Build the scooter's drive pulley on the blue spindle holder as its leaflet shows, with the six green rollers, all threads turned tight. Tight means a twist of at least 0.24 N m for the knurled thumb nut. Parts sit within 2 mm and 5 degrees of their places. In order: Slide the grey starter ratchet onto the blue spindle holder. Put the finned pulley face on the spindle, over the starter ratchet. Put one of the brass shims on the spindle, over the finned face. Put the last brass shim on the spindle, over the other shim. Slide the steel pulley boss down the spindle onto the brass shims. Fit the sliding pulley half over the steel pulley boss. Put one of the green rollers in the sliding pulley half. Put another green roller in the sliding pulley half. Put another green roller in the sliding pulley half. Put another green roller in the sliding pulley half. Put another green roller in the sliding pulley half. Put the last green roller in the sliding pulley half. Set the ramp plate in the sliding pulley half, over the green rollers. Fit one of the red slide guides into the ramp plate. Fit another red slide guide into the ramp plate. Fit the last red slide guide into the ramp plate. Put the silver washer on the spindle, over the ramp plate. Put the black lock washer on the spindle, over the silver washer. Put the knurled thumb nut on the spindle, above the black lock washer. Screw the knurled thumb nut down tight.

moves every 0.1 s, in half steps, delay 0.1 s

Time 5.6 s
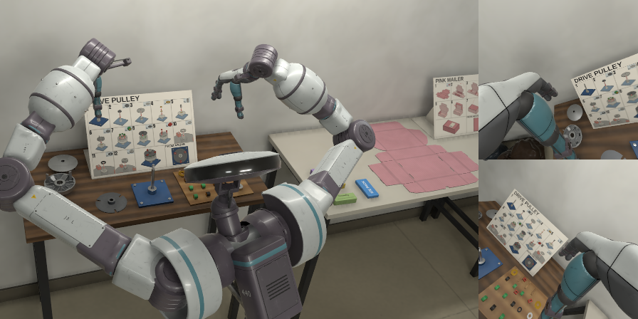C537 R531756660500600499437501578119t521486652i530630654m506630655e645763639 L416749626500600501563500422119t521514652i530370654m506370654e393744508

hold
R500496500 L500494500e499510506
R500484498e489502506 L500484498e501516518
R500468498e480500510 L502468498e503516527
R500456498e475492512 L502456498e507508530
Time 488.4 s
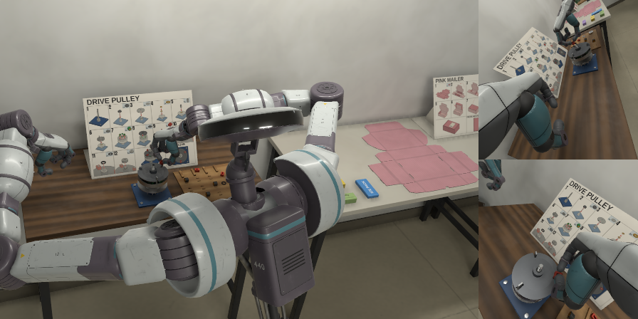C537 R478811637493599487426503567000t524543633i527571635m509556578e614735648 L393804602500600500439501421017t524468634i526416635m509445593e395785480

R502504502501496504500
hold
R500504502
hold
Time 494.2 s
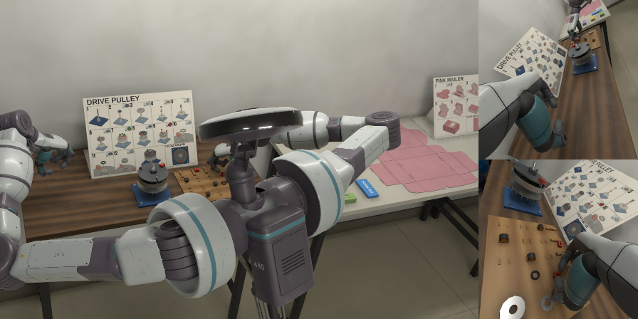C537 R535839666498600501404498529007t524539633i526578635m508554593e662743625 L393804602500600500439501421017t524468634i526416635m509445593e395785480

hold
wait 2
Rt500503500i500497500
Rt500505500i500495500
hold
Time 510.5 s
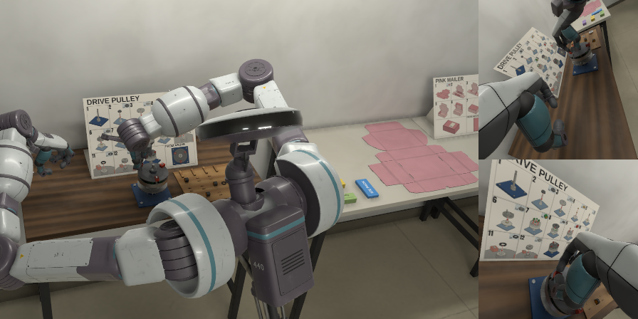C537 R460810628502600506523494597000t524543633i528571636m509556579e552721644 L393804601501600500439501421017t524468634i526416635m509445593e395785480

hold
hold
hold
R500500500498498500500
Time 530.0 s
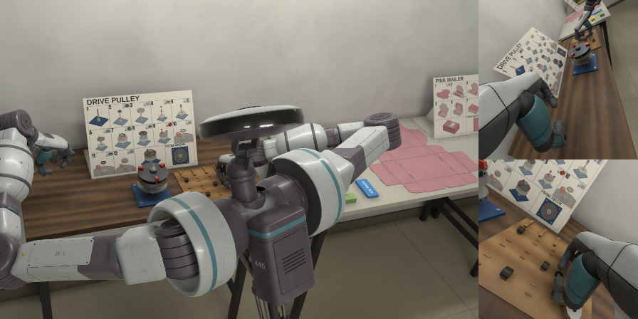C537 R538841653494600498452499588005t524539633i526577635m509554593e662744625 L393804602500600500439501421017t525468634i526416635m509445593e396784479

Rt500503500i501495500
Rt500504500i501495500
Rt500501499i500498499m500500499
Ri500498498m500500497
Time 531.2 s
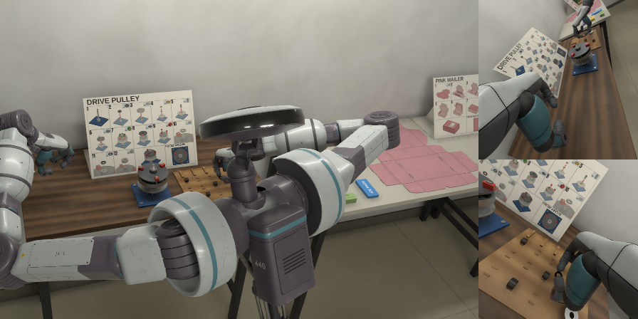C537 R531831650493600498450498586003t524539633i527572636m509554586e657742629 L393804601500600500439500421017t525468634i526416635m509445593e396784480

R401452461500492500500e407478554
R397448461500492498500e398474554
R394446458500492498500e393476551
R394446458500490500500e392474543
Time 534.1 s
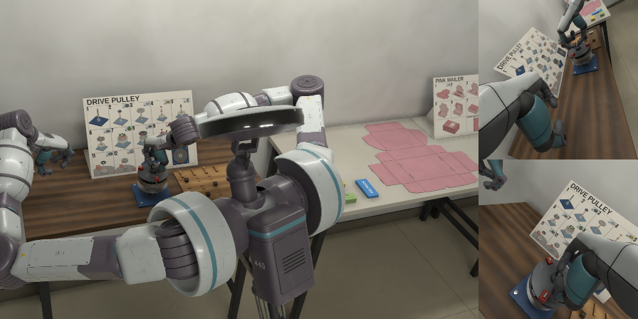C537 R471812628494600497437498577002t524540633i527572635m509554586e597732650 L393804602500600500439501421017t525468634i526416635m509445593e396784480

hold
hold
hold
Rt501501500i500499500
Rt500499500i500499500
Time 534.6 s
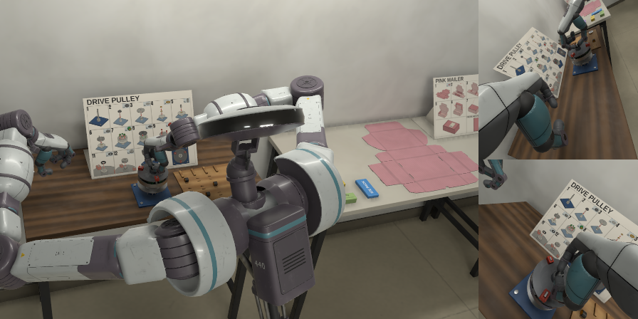C537 R471813628494600497437498577003t524540633i527572635m509555585e597733650 L393804602500600500439501421017t525468634i526416635m509445593e396784479

Ri500501500
hold
Rt500498500i500502500
Rt500498500i500503500m500500501
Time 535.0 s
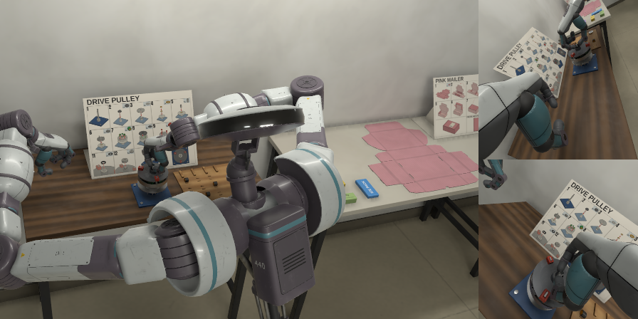C537 R471812628494600497437498577004t524539633i527572635m509555585e597733650 L393804602500600500439501421017t525468634i526416635m509445593e396784480

Rt500495500i499507500m500500504
Ri499507500m500499505
Rt500498500m500500505
Rm500500504
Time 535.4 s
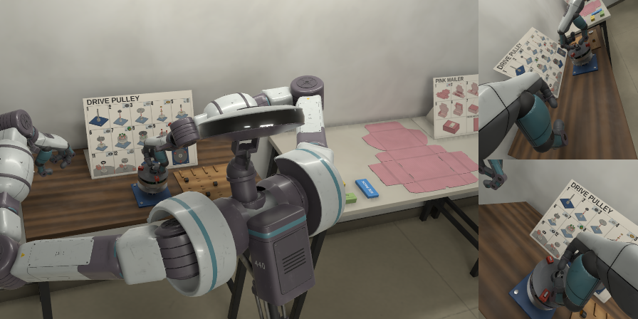C537 R471812628494600497437498577011t524535633i526578635m509555589e597733650 L393804602500600500439501421017t525468634i526416635m509445593e396784479

R500494500t500501500
R500486500
R500470500
R500454500
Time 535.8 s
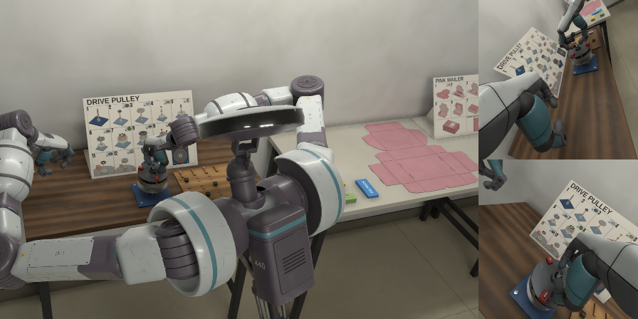C537 R471811628494600497437498577012t524535633i526581636m509554593e597732650 L393804602500600500439501421017t525468634i526416635m509445593e396784479

R500450500
R500460500498500498500e504476499
R500476500e498478498
R500490500
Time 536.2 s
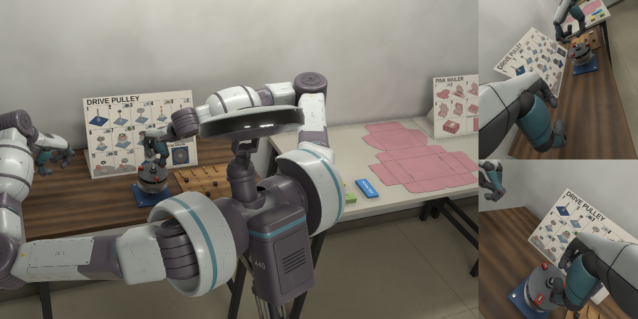C537 R471803628494600497437499577011t524536633i526581636m509555593e599728650 L393804602500600500439501421017t525468634i526416635m509445593e396784480

hold
hold
hold
hold
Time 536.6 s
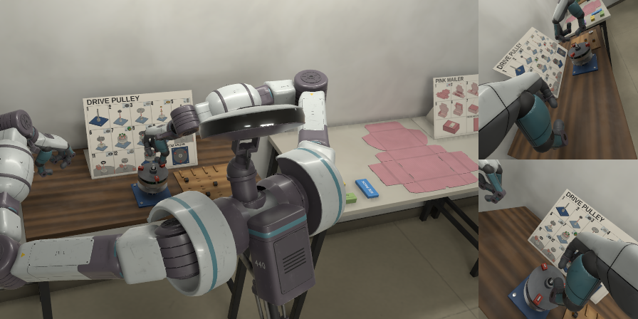C537 R471802628495600497437499577011t524536633i526581636m509555593e598727650 L393804602501600500439501421017t525468634i526416635m509445593e396784479

hold
Rt500499501i499502502
Rt500493509i497512512
Rt501474519i496530519
Rt500462518i497541514
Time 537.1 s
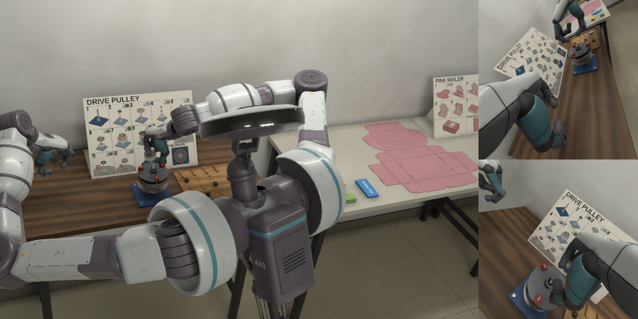C537 R471801628495600497437499577019t524532639i524588644m509555593e598727650 L393804602500600500439501421017t525468634i526416635m509445593e396784479

Rt498461510i499534505
Rt498474501i500517500
Rt498488498i500507498
Rt499495498
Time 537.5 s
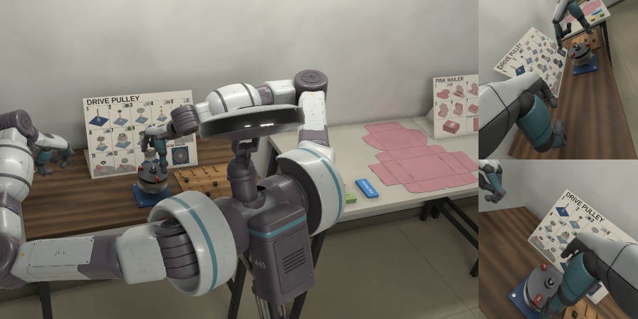C537 R471801628495600497437499578082t523488652i522627653m509555593e598727650 L393804602500600500439501421017t525468634i526416635m509445593e396784479

Rt499498499
Ri500501500
hold
hold
hold
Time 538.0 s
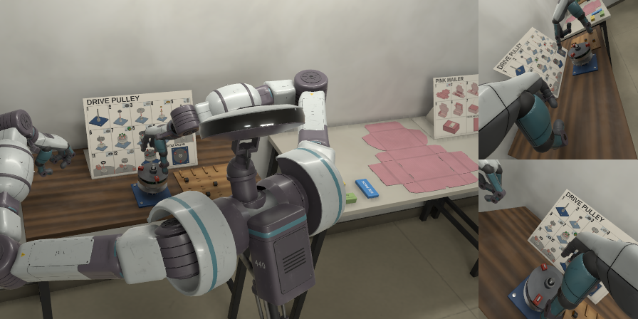C537 R471801628495600497437499577086t522486651i522630653m509555593e598727650 L393804602500600500439501421017t525468634i526416635m509445593e396784479

R500494500t500510502i500490502
R502488500t500514502i500486502
R508484503502498500500t500516501i500485501
R515488505502496500500t499513500i499488500
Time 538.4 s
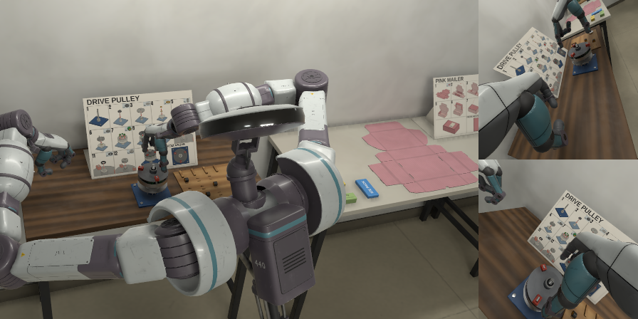C537 R471800628495600497437499577070t522496653i522618655m509555593e599726650 L393804602500600500439501421017t525468634i526416635m509445593e396784479

R525496507500492500500t499511500i499489500
R537504509500490500500t500510500i500489500
R548512513500488500500t500511500i500489500
R556518516500486498500t500511500i500489500
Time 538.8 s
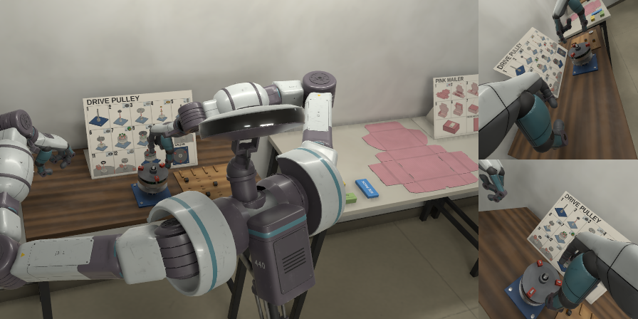C537 R477799629495600497433498574048t521510653i521604654m509555593e605727649 L393804602501600500439501421017t525468634i526416635m509445593e396784479

R564522518500482498500t500511500i501489500e584512485
R568524519500482498500t500510500i500494500e587512482
R570524519500482500500t500508500i500495500e594514477 Le500502500
R570524519500482500500t500502500i500496500
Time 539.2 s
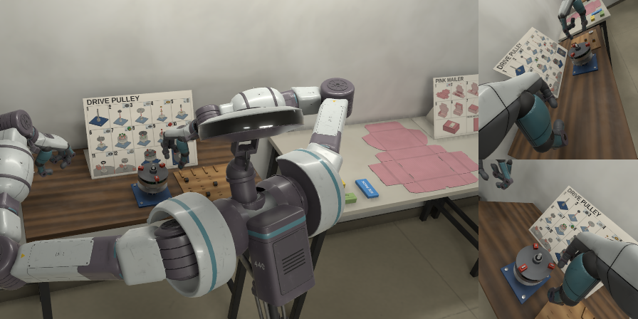C537 R490804632496600498424499565030t521523653i522593655m509555593e621729646 L393805601501600500439501421017t525468634i526416635m509445593e396785480

R571520521500482500500t500502500
R574532520498482498500
R569526521500480498500t500503500i500497500m500500497
R567524521500480498500t500501500i500499500m499500500
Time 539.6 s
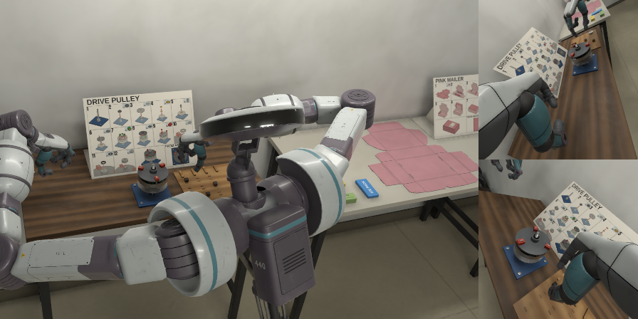C537 R505809636497600497417499555026t521526653i522589655m509554593e640733639 L393804602500600500439501421017t525468634i526416635m509445593e396784479

R570524519500482498500t500503500i500497500m500500499
R572524519500482500500t500500499i500501500m500500502
R572526519500482500500t500499500
R572526519500482498500t500499500
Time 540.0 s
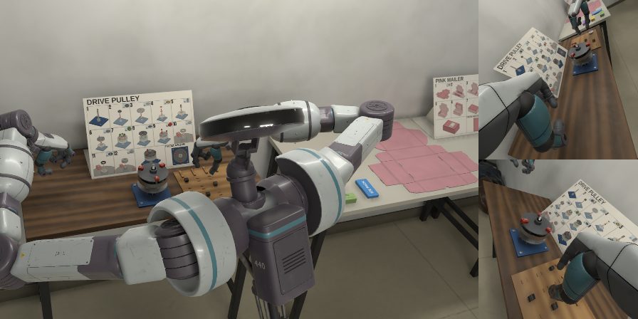C537 R519814640498600498410499543023t521528653i522588655m509554592e655737630 L393804602501600500439501421017t525468634i526416635m509445593e396784479

R570526519500482498500
R569524521500482498500
R569524521500482500500
R570524519502482500500
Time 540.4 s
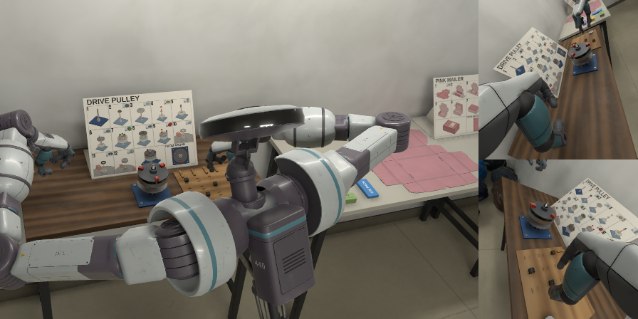C537 R533819643499600499405499532025t521527653i522589655m509554593e668740621 L393804602501600500439501421017t525468634i526416635m509445593e396784479

R568526519500482498500
R564524518500482498500
R554522516500484498500
R546522515500488500500
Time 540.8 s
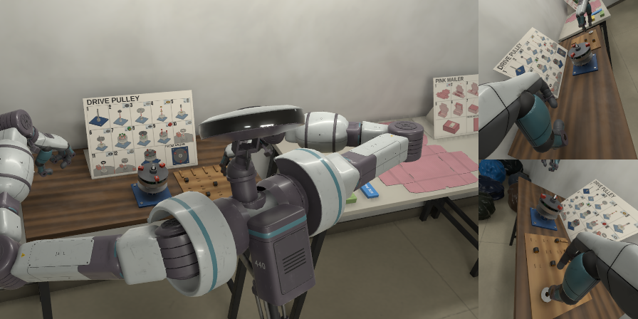C537 R548824647499600500402499518025t521527653i522589655m509554593e679742610 L393804602500600500439501421017t525468634i526416635m509445593e396784479

R531520508500492500500
R521520506500494498500
R510518502500496498500
R504516503
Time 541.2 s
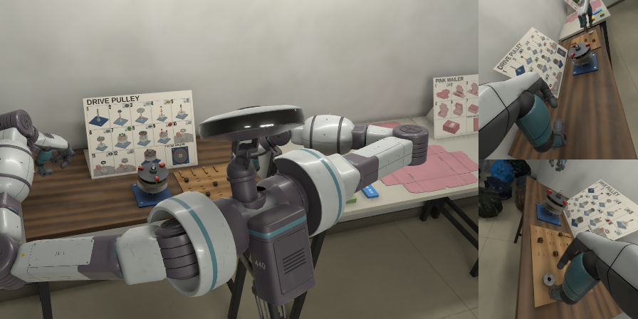C537 R553827648499600500401499514025t521527653i522589655m509554593e680742608 L393804601500600500439501421017t525468634i526416635m509445593e396784479

hold
hold
hold
R500500498
R499504496
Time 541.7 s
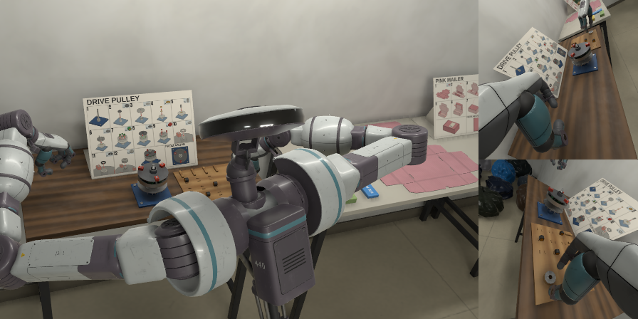C537 R553829648500600500401500513025t521527653i522589655m509554593e680742608 L393804602500600500439501421017t525468634i526416635m509445593e396784480

R497506495500502500500
R495508493
R497510493500502500500
R497510493500502500500
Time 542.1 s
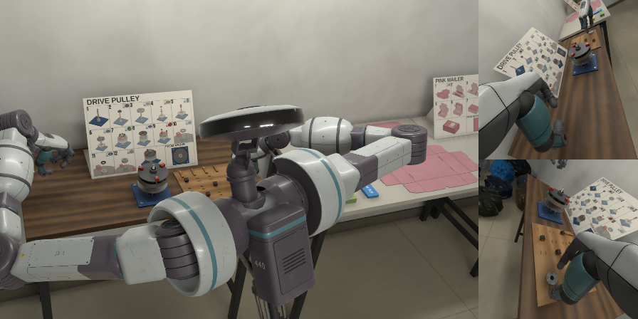C537 R552830647500600500401500514025t521527653i522589655m509554593e680743608 L393804602500600500439501421017t525468634i526416635m509445593e396784479

R499510496
R499512496500502500500
R500514498
R500514498
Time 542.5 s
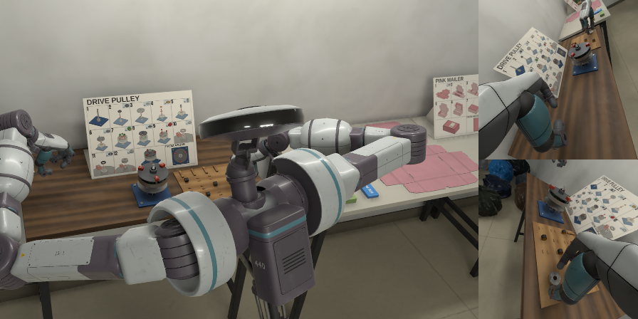C537 R552832646500600500401500516025t521527653i522589655m509554593e680743609 L393804602500600500439501421017t525468634i526416635m509445593e396784480

R500512500
R500512500
R500510500
R500510500
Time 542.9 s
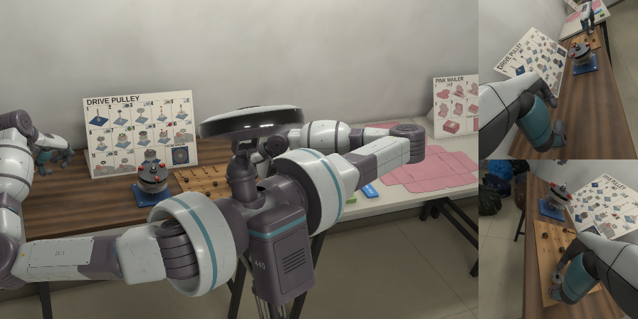C537 R552835646500600500401500516025t521527653i522589655m509554593e679743609 L393804602500600500439501421017t525468634i526416635m509445593e396784479

R500510500
R500500500
hold
hold
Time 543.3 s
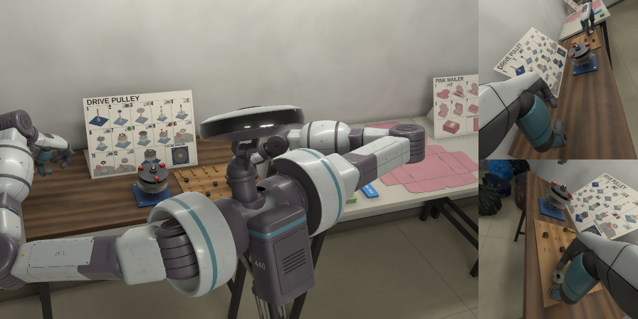C537 R552835646500600500401500516025t521527653i522589655m509554593e679743610 L393804601500600500439501421017t525468634i526416635m509445593e396784479

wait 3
Rt500502500i500499500
Rt500505500i500496500
hold
Rt500505500i500495500
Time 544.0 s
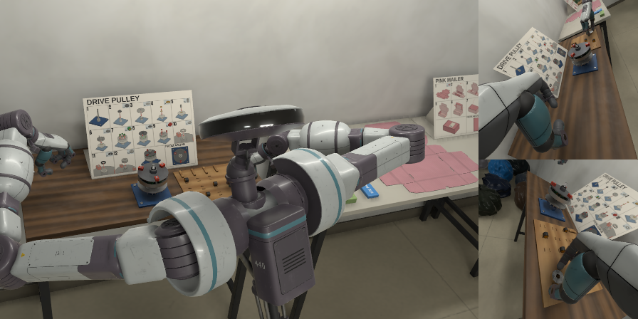C537 R552835646500600500401500516021t521529653i522588655m509554593e679743610 L393804602500600500439501421017t525468634i526416635m509445593e396784479

Rt500504500i501495500
Ri501495500
Rt500499500i501495500
Rt500498500i501495500
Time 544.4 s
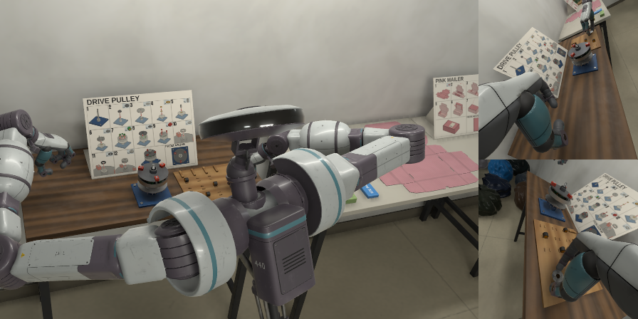C537 R552835646500600500401500516016t522533653i523584655m509554593e679743610 L393804602500600500439501421017t525468634i526416635m509445593e396784479

Rt500501500i500498500
Rt500505499i500495498m500500499
Rt501509498i501492497m500499496
Rt500510498i501491498
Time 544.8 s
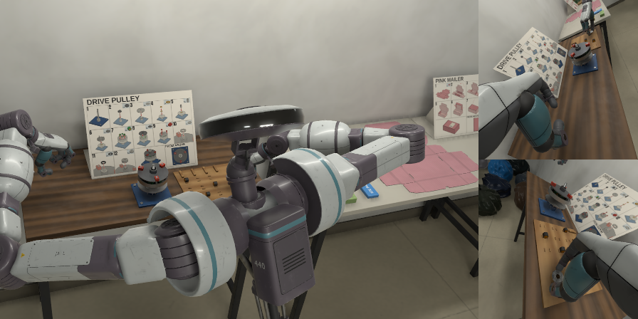C537 R552835646500600500401500516015t521533653i523582655m509555592e679743609 L393804602500600500439501421017t525468634i526416635m509445593e396784479

R500498500t501509498m500500496
R500490500m500500496
R498480500i501492498m500500496
R488466498500494500500m500500496
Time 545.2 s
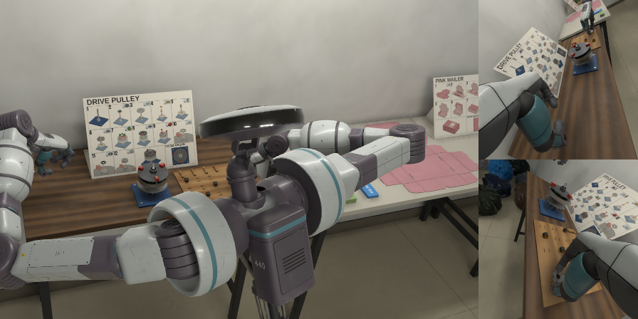C537 R552834646500600500401500516013t521534653i523581655m509554586e679743609 L393804602500600500439501421017t525468634i526416635m509445593e396784480

R475458493500488500500
R449454491500482500500m500500496
R425458486500474500500
R404456482500468500500m500500496
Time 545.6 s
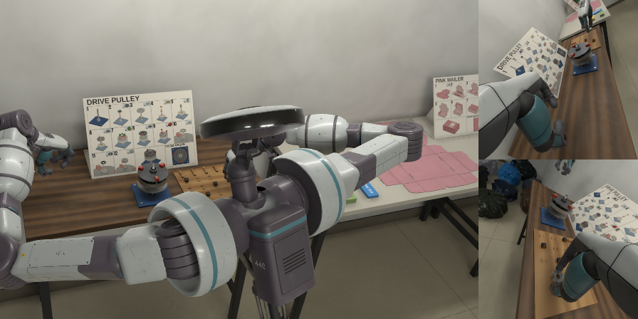C537 R543825645499600500400499504013t521534653i523581655m509554582e674742615 L393804601500600500439500421017t525468634i526416635m509445593e396784480

R390456478498464500500
R383452474500460498500e391484584
R381450474500460500500m500502499e381478580
R381448474500460500500e377476573
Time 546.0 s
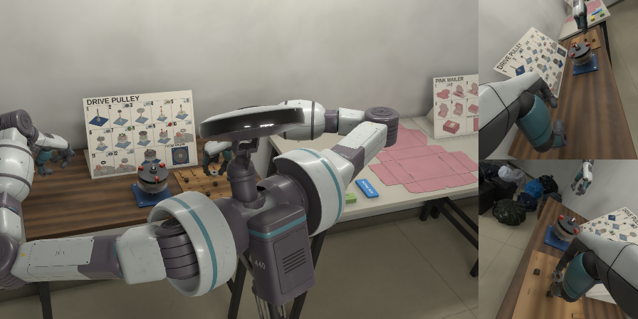C537 R520816640500600500403500477013t521534653i523581655m509555579e654739631 L393804602500600500439500421017t525468634i526416635m509445593e396784480

R380450476500460500500e372480566
R380450476500458500500e367480559
R380452476500460500500e365482550
R381450474500460500500e362484542
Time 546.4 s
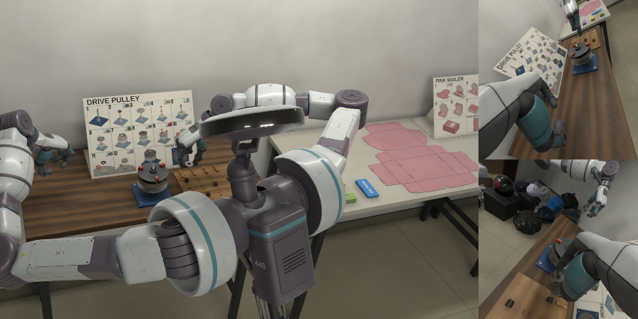C537 R499807636500600500411500454014t521534653i523581655m509556579e635736642 L393804602500600500439500421017t525468634i526416635m509445593e396784480

R383452474500462500500e360488533
R393458476500464502500e372488523
R408468481500468502500e388492514
R430486485500476500500
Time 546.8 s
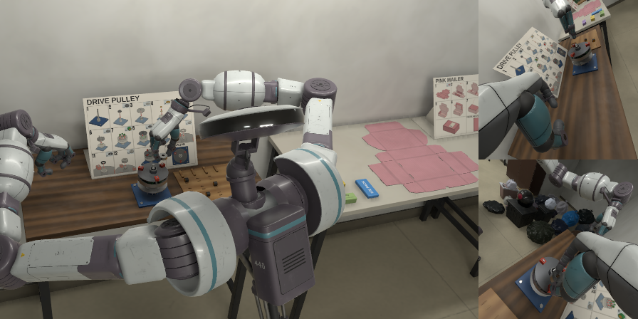C537 R476798632500600500426500432014t521534653i523581655m509556579e607733649 L393804602500600500439500421017t525468634i526416635m509445593e396784480

R451502489500484500500
R477522494500490500500
R492524499
R500516502
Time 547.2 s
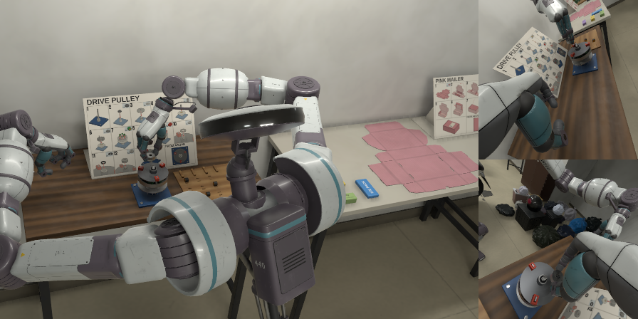C537 R467800630500600499434500424014t521534653i523581655m509556579e593734651 L393804602500600500439501421017t525468634i526416635m509445593e396784479

hold
hold
hold
R502500500
R505500497
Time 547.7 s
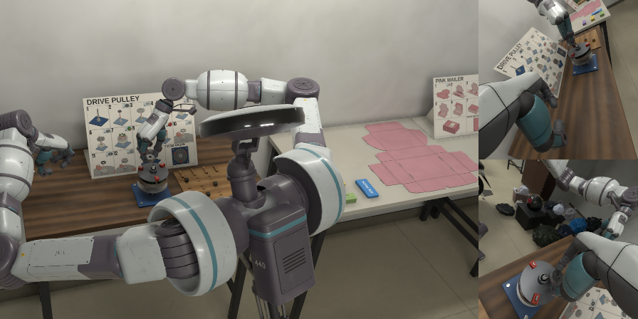C537 R467801630500600500434499425014t521534653i523581655m509556579e593735651 L393804602500600500439501421017t525468634i526416635m509445593e396784479

R507502493
R510502492
R512502492
R510500492498498502500
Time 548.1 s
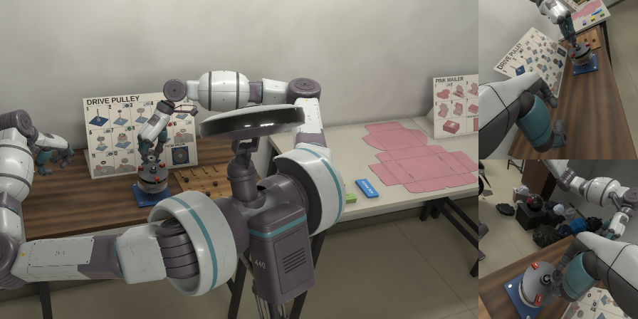C537 R469801629500600500434500425014t521534653i523581655m509556579e594735651 L393804602500600500439501421017t525468634i526416635m509445593e396784479

R510500492e512498500
R510502492e510494500
R509502494
R505504495
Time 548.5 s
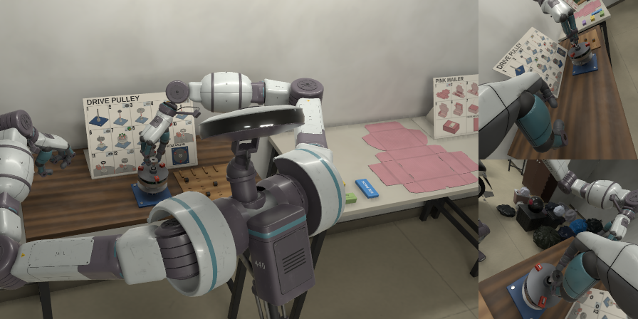C537 R471802628499600499435498424014t521534653i523581655m509556579e596735651 L393804602500600500439501421017t525468634i526416635m509445593e396784479

R502508498
R500510500
R500510500
R500510500
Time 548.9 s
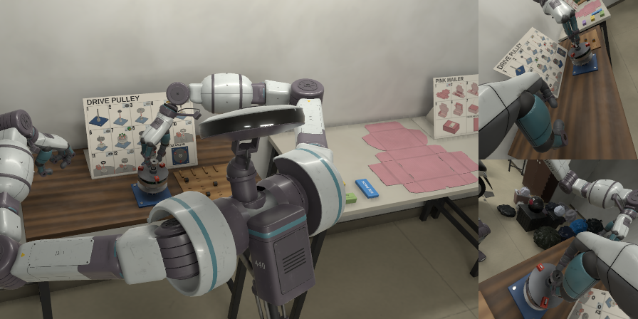C537 R471803627499600499435498424014t521534653i523581655m509556579e597736650 L393804602500600500439501421017t525468634i526416635m509445593e396784479

R500508500
R500508500
R500508500
R500506500
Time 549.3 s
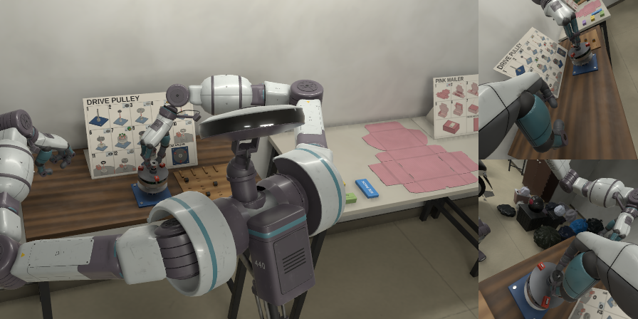C537 R471805627499600499435498424014t521534653i523581655m509556579e597737651 L393804602500600500439501421017t525468634i526416635m509445593e396784479

hold
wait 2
R502500500500504500500
R502500500500524500500
R502500500500546500500t503508498e539480497
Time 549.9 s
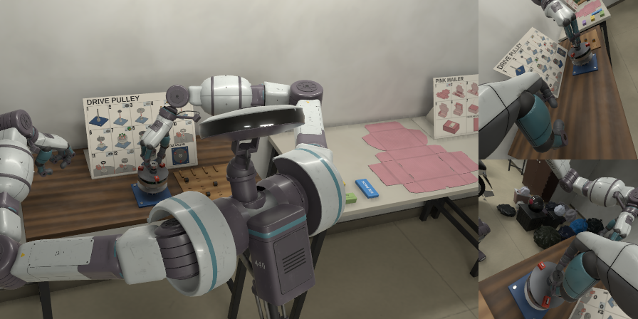C537 R471805627499600499434498425014t521534653i523581655m509556579e597737651 L393804602500600500439501421017t525468634i526416635m509445593e396784479

R502500500500562500500
R502500500500570500500e544458494
R500500500500570502500
R500500500500566502500
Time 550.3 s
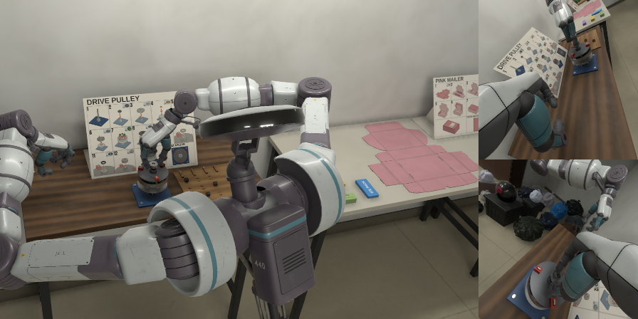C537 R471805627500600499408499460013t522535652i523581655m509556579e605729649 L393804601501600500439501421017t525468634i526416635m509445593e396784479

R502500500500562502500
R502500500500562500500e514502499 Le500500498
R500500500500566500500e512542502
R500502500500570500500e501574504
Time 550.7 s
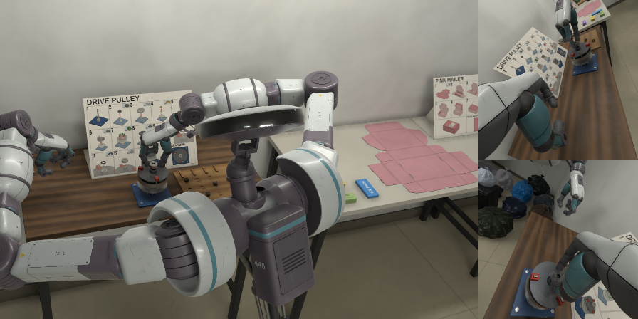C537 R471805627499600498400499497013t522535652i523581655m509556579e608727649 L393804601501600500439501421017t525468634i526416635m509445593e396784479

R502500502502566500500e495582503
R502500502502544500500
hold
Rt500506499
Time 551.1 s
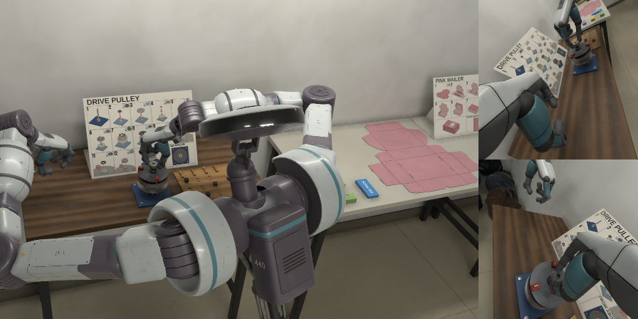C537 R471805627499600498407500537013t523536652i523581655m509556579e608740649 L393804602500600500439501421017t525468634i526416635m509445593e396783479

hold
Ri501492498
Rt500503499i500496499
Rt501500500i500501500
Rt500499500
Ri500501500
Rt500499500
Rt500498500i500501500
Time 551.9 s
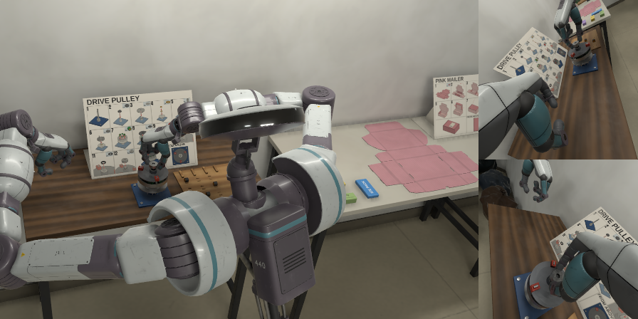C537 R471805627499600499408500539016t523534653i523583655m509556579e608740649 L393804602500600500439501421017t525468634i526416635m509445593e396784479

Rt500494500i499506500m500500501
Rt499493501i499508500m500499506
Ri499506500m500500507
Ri500502500m500500507
Rt499498500m500500507
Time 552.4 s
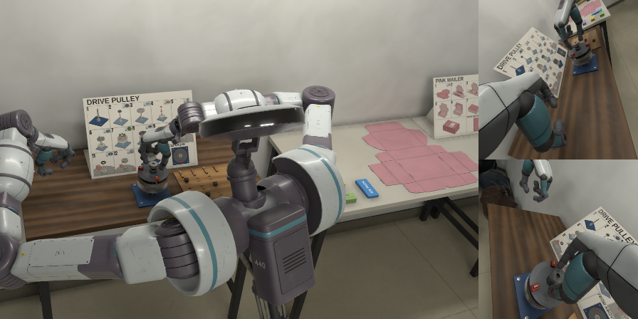C537 R471805627499600499408500539025t522527653i522591655m509555585e608740649 L393804602500600500439501421017t525468634i526416635m509445593e396784479

Rm500499506
R507500495m500499505
R522500490
R529500499500498500500
